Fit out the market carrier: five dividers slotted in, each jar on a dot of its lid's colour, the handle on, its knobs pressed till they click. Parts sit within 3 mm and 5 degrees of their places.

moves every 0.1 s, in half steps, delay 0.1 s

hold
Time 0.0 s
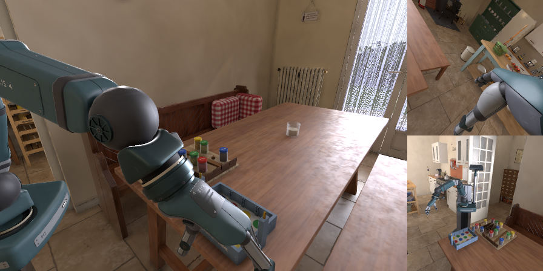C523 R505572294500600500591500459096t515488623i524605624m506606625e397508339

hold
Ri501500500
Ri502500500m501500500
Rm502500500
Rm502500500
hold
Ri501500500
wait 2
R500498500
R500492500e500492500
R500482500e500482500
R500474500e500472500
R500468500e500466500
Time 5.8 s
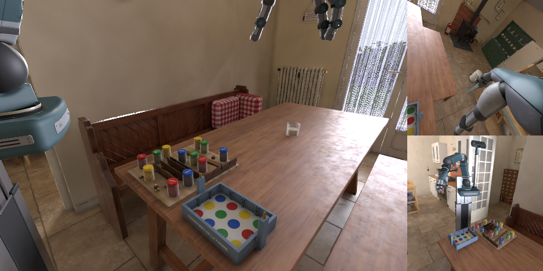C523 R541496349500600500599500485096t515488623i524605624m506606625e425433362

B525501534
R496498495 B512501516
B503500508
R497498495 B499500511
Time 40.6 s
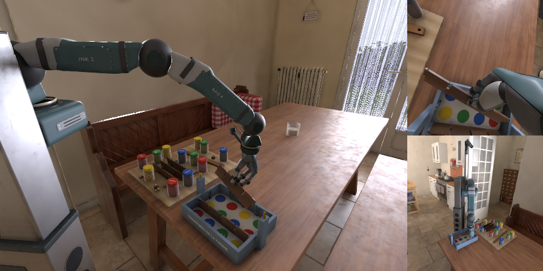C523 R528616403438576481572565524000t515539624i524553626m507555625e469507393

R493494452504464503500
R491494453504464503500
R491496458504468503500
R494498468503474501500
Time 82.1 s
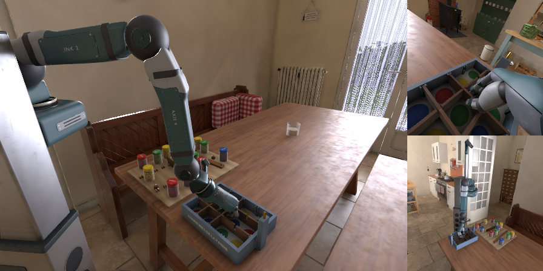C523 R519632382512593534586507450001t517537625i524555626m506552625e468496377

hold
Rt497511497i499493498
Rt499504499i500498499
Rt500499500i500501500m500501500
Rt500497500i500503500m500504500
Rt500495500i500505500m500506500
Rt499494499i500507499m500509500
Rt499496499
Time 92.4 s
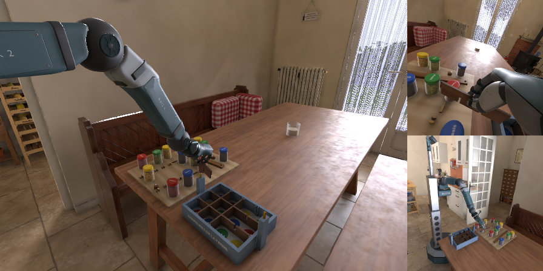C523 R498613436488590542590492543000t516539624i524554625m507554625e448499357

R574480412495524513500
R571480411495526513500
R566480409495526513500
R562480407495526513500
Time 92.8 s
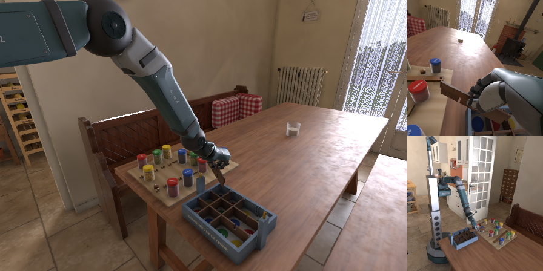C523 R513609418487590542597502526000t516539624i524554625m507554625e455492349

R561478405495526513500
R558480402495526513500t500511496i499494498m499494497
R554480399495526513500
R550480399498526514500
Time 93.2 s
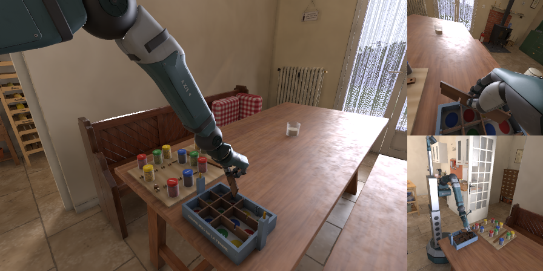C523 R525604398486590542599512507000t515539624i524554625m506554625e462485340

R544480397498528514500
R542480396498528514500
R537478396498526514500
R532482408497524512500
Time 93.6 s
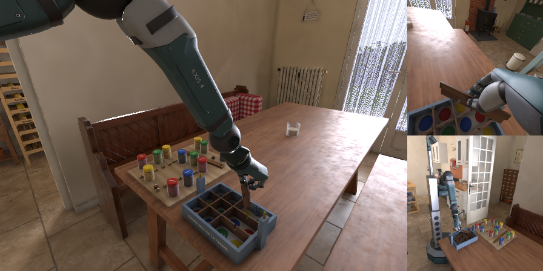C523 R534600377485589543597522487000t515539624i524554626m506554625e466479330

R525484422498520510500
R517490443499514507500
R510496464500508504500
R504502480499504503500
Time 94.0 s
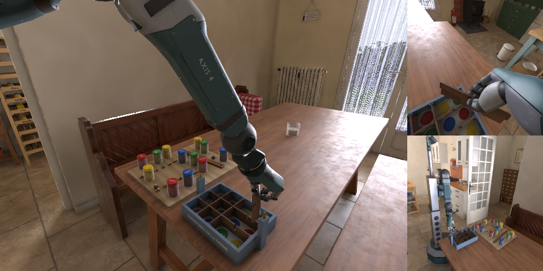C523 R538597363485588545592528475000t515539624i524554626m506554625e469474322

hold
hold
hold
B500500503
B500500512
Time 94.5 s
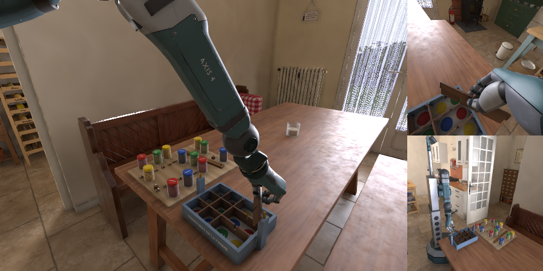C523 R538597362485588544592529473000t515539624i524554626m506554625e469474321

B500500520
B500500518
B502500506
R500498500 B509500493
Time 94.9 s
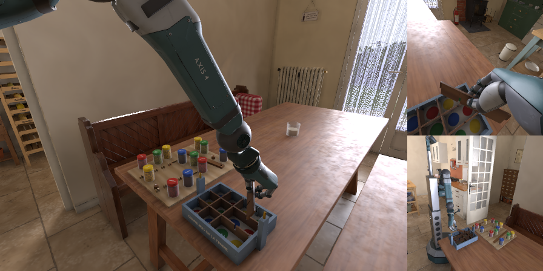C523 R535598367483588544593529478000t515539624i524554626m506554625e467474323

B519500482
B530499474
R499500503 B539499466
B548498460
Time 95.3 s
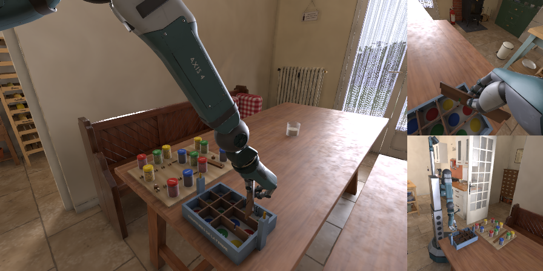C523 R534597367486588545592529472000t515539624i524554626m506554625e465474326

B555498454
B561497448
R498500501 B566497444
B569496441
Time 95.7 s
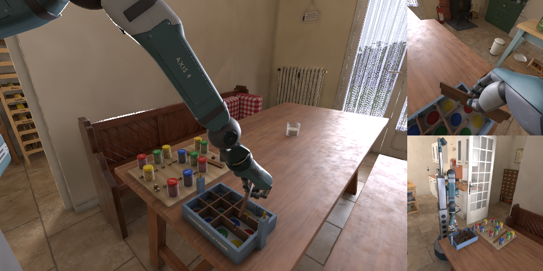C523 R533597367492588546587529459000t515539624i524554626m506554625e459474336

B570496440
B570496439
B569496441
B567496443
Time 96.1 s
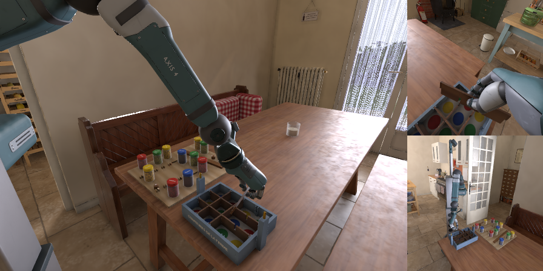C523 R531597368500588547578529445000t515539624i524554626m506554625e452474351

B562497447
B556497453
B549498458
B541498465
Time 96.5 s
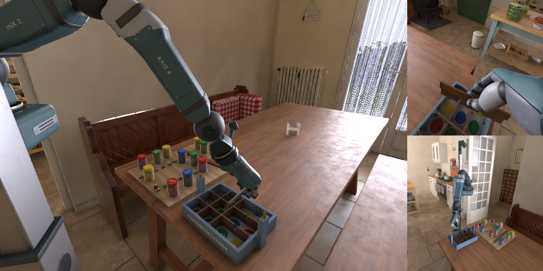C523 R529597369508588546569529433000t515539624i524554626m506554625e449474364

B531499474
B521499482
R500500500 B511499492
hold
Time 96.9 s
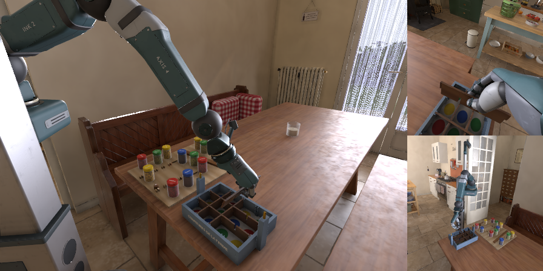C523 R529597371511588545564529429000t515539624i524554626m506554625e448474372

hold
hold
hold
hold
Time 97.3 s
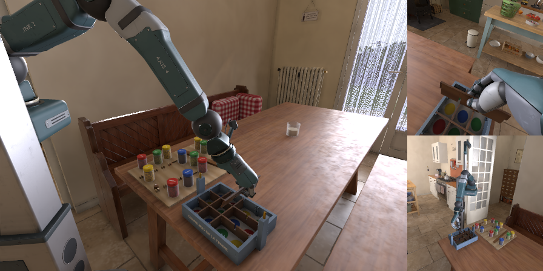C523 R528597371511588546564529429000t515539624i524554626m506554625e448474373

hold
Rt502511496
hold
hold
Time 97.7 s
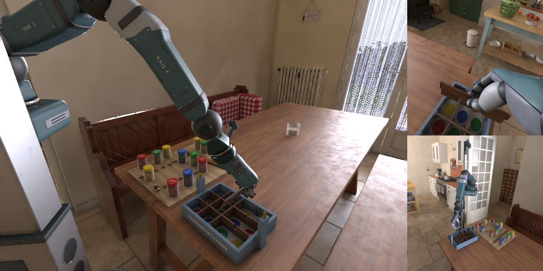C523 R529597371511588546564529429000t515539624i524554626m506554625e448474373

R500508500
R500520500
R500540500502502499500
R500556500501504497500
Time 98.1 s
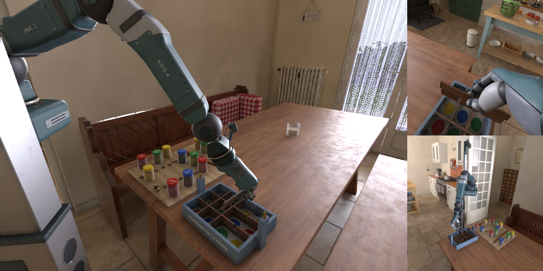C523 R528600371511588546564529429000t515539624i524554626m506554625e449476372

R499568498503504496500
R499568498501504497500
R499552498
R499534498502502499500
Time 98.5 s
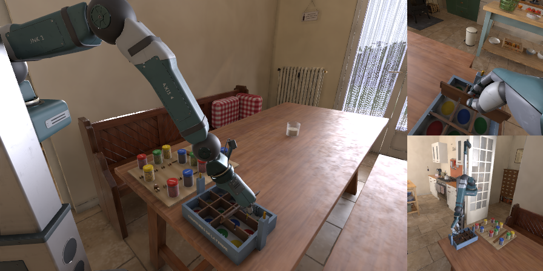C523 R529614371513588546562529427000t515539624i524554626m506554625e452486372

R499518498
R499510498
hold
hold
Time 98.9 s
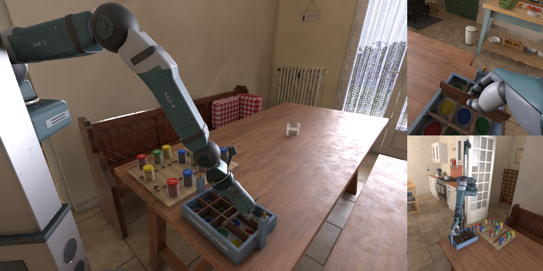C523 R529618370514587547562529427000t515539624i524554626m506554625e453491372

R500500500
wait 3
R498506501498498496500
R499510503497498495500
R499514503
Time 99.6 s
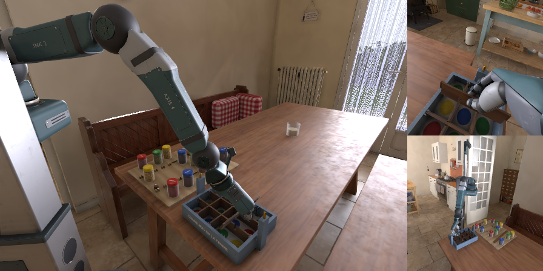C523 R528619371515587546563528427000t515539624i524554626m506554625e453491372

R500514500499500498500
R500512500
R501508502
R504506503
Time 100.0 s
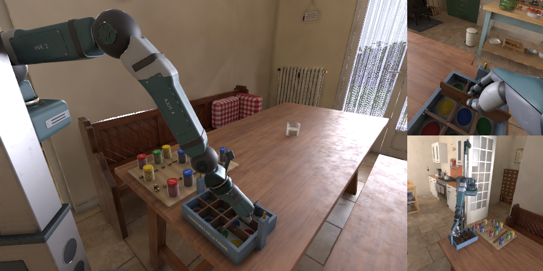C523 R529621371516587546563527427000t516539624i524554626m506554625e454494372

R504506505500500500500
R504508503t500511497
R501514502
R498516501
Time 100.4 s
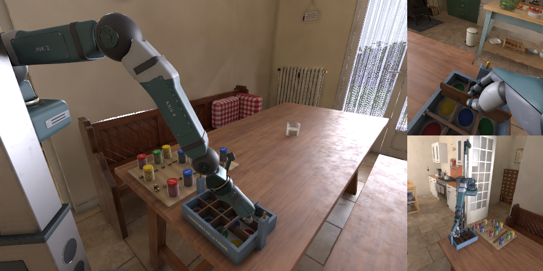C523 R529623371516587546563527428000t515538624i524554626m506554625e454495372

R500514500
R499510498
R496508497
R496504495
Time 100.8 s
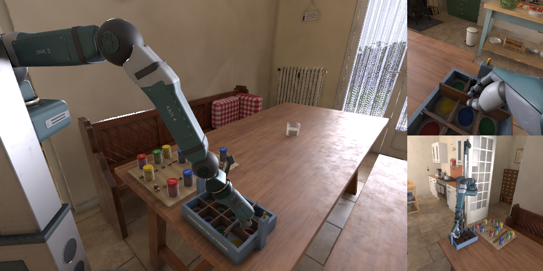C523 R529625371516587546563527428000t515538624i524554625m506554625e454498372

R496502495
R498502496
R500504496
R503504496
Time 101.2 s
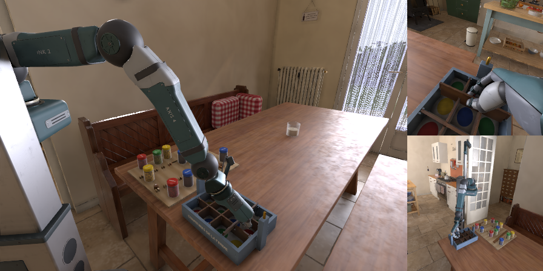C523 R529626371516587546563527427000t515538624i524554625m506554625e454498372

R505504497500500500500
R504502498500502496500
R503500496499502489500
R501502497498500487500
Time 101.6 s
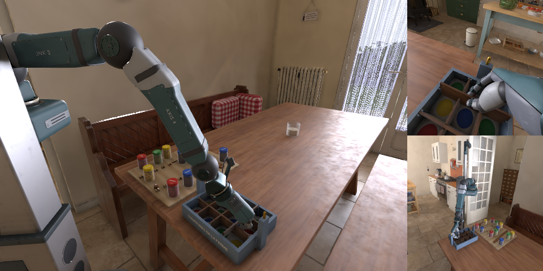C523 R529627370518587546563526427000t515538625i524553625m506553624e455499372

R499502498496498486500
R499504498494496487500t502513495i499496498m500496498
R497504499492492488500
R498504501490488489500
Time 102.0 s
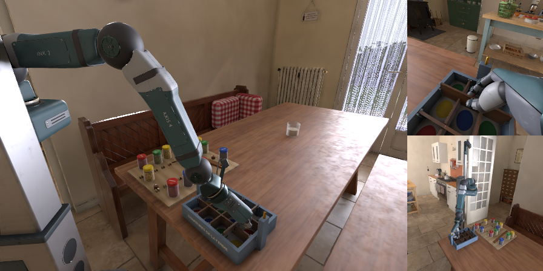C523 R529627370524586544567518428001t516537625i524553625m506552624e455500371

R499506503489486490500
R499508503488486493500
R499510503489488492500
R499514503490490489500
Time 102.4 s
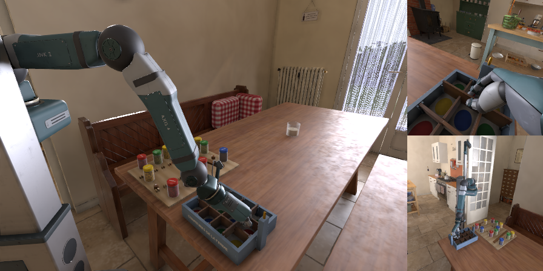C523 R529628371526588539574507434000t516538624i524554625m506552624e455501372

R497514504491492486500
R497514504494494487500
R497516504496496491500
R499514503t499512496i499494498m499497499
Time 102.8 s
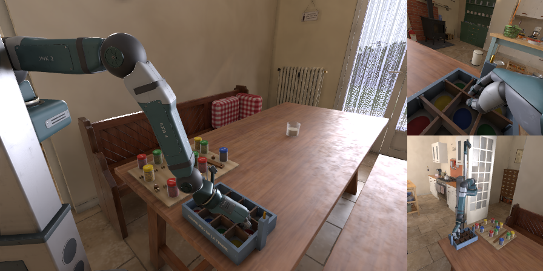C523 R529631371532588536578497437000t516538624i524555625m506552624e455505372

R498514501
R500514500500500500500
hold
hold
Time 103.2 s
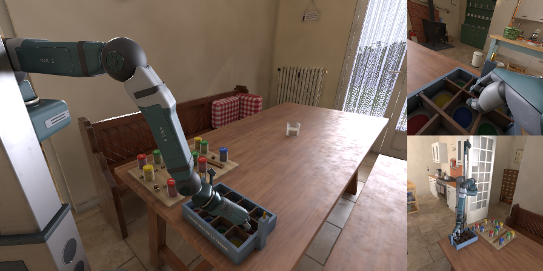C523 R529632371533588535578496438000t517538624i525555625m505552624e455507372

hold
R500500500500500500500 B500500500
hold
hold
hold
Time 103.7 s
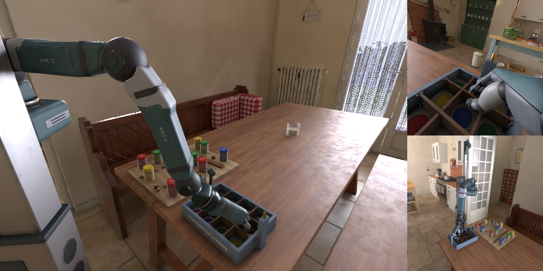C523 R529632371533588535578496438000t517538624i525555626m505552624e455507372

R500500500t497512496i498493498m500498499
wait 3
Rt498508497i499495498m500498499
Rt499502500i500498500m500499500
Rt500499500i500501500m500501500
Rt500497500i500504500m500504500
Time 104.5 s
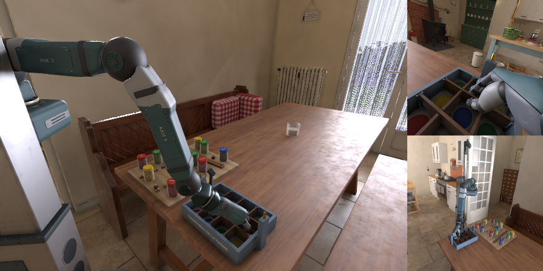C523 R529632371533588535578496437001t516538624i525555626m506553625e455507372

Rt500495500i500507500m500507500
Rt499493499i500508499m500508500
Rt499496500i499505500
Ri499501500m501503501
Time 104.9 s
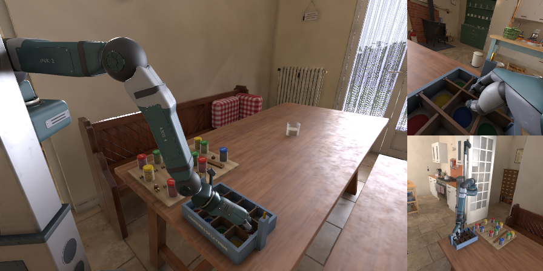C523 R529632371533588535578496437012t516533624i525561626m506559625e455507372

R500498500
R501492502
R501480502
R501456502
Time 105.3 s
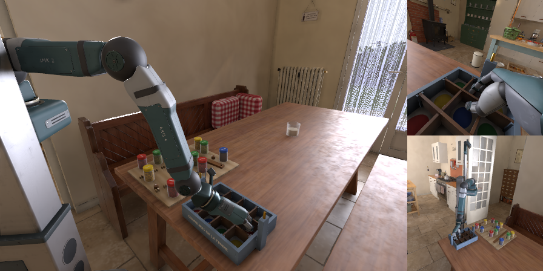C523 R529631371533588535578496438016t515531624i524562626m506562626e455506372

R499436503m500501500
R496414511499498503500
R491406524497492504500t500494500i500506500m500507500
R484412545493486503500t500483500i500517500m500517500
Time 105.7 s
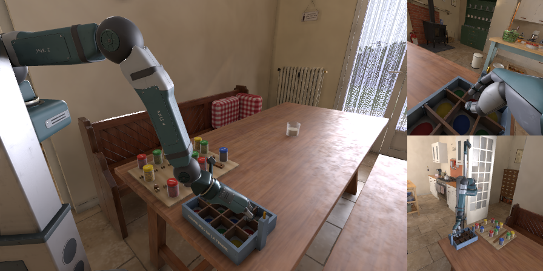C523 R528619372533588535578496438016t515531624i524562626m507562626e454494373

R474430567491478504500
R465454585488472508500
R457476596486470509500
R451490598486468507500
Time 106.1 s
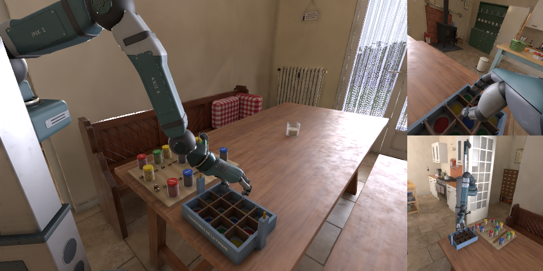C523 R523604384525591533587495450048t515516625i524578626m507578626e450478379

R448498595486466507500
R444500593486466507500
R443500589487466506500
R441500585486466504500
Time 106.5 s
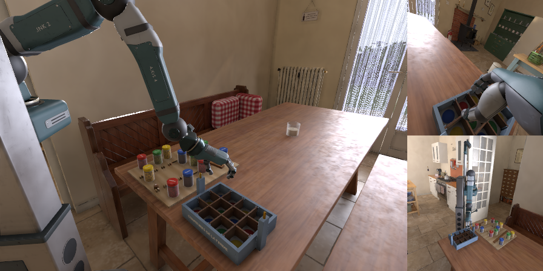C523 R512603403513595528596495473050t515514624i524579626m507579626e448472390

R437500583486466504500
R436500579486466504500
R433502574486466504500
R431502570486466504500
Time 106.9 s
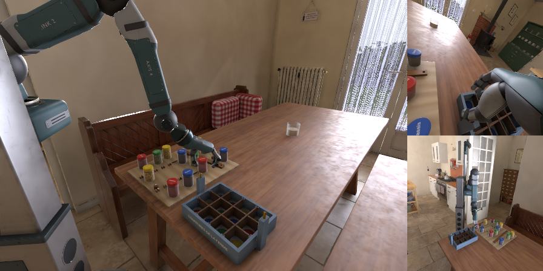C523 R498603419504598520600496498050t515514624i524579626m507579626e444469400

R433504565488468503500
R444516551490474502500
R459530535492480502500
R476534520
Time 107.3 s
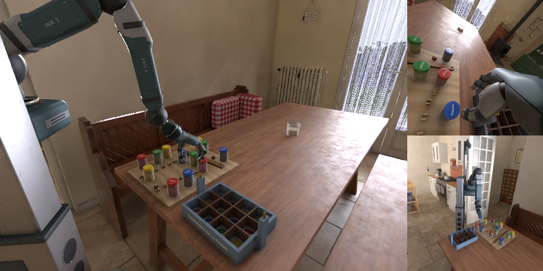C523 R485605430499599511598499520050t515514624i524579626m507579626e441467409

R492528511
R497518504500500500500
R501510502
hold
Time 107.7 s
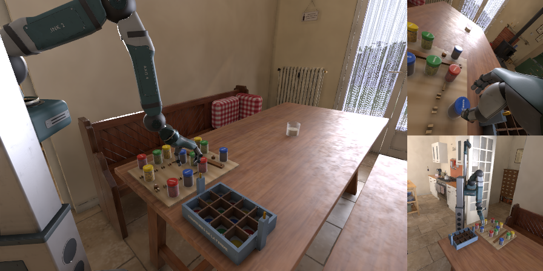C523 R482611433498600509597500525050t515514624i524579626m507579626e442472412

R500502500
hold
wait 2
R498508501
R498518501
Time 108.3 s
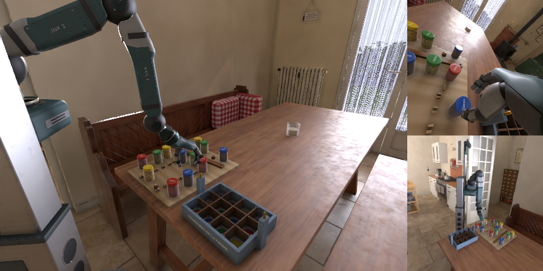C523 R482611433498600509597500525050t515514624i524579626m507579626e442473412

R498530501
R498538501
R497538499
R497530499500500500500
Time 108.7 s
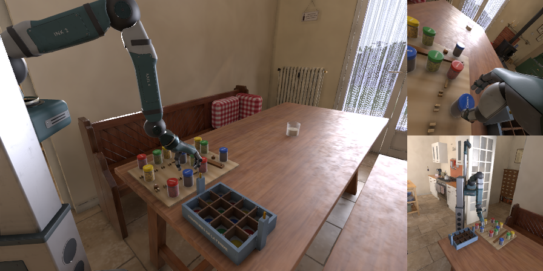C523 R482617433498600510597500525050t515514624i524579626m507579626e444478413

R500522500
R500516500
R500510500
hold
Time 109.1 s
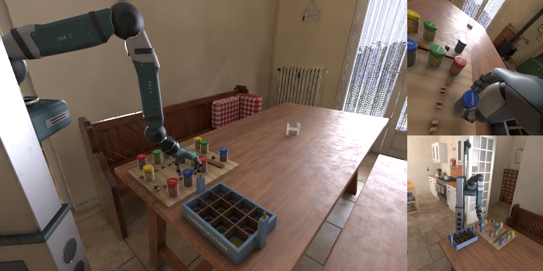C523 R482622433498600510597500525050t515514624i524579626m507579626e446483413

hold
Rt500506500i500494500m500494500
hold
Rt500506500i500494500m500494500
